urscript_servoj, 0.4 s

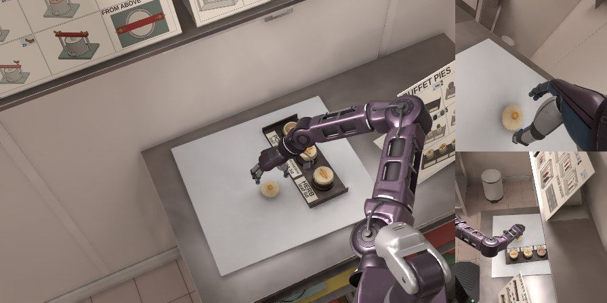R joints 60 111 -88 109 112 -27 -31, 317 -468 86, 0 0 -100, 97 23 0, 69, tips 12 -2 104, 20 80 106, 6 81 106, -8 34 55, -18 33 50. Torso joints 686. Base. Camera 239 305 1374, 14 -55 -83, -99 -12 -9
servoj([1.0459, 1.9352, -1.5411, 1.8963, 1.9616, -0.4786, -0.5490])
rq_move(36)
set_thumb([0.012, -0.002, 0.104])
set_index([0.020, 0.080, 0.106])
set_middle([0.006, 0.081, 0.106])
set_ring([-0.008, 0.034, 0.055])
set_little([-0.018, 0.033, 0.050])
set_torso([0.686])
set_base([0.000, 0.000, 0.0000])

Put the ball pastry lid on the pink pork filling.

servoj([1.0465, 1.8962, -1.5742, 1.8679, 1.9699, -0.4496, -0.5742])
rq_move(35)
set_ring([-0.008, 0.034, 0.054])
set_base([0.000, 0.000, -0.0002])
